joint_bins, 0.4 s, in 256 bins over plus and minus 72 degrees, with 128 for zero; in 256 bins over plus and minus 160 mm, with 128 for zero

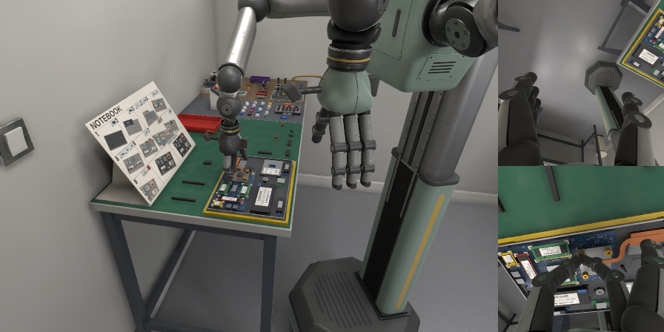R joints 91 14 -128 86 -51 3 -81, 524 -94 51, 0 1 -100, -43 -90 -1, 0, tips 0 -8 145, 23 91 138, 0 6 147, -23 95 135. L joints 151 65 -138 128 -84 22 -126, 396 362 359, 0 0 -100, 1 -100 0, 126, tips 0 76 145, 23 -74 147, 0 -74 147, -23 -74 147. Torso joints 888. Base. Camera 615 798 620, -14 -84 -52, -99 17 0

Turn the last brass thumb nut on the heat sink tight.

117 131 139 120 120 122 136 0 128 128 128 128 128 128 128 129 129 128 128 128 127 127 128 127 129 128 128 255 128 128 128 128 128 128 128 128 128 128 128 128 129 128 128 128
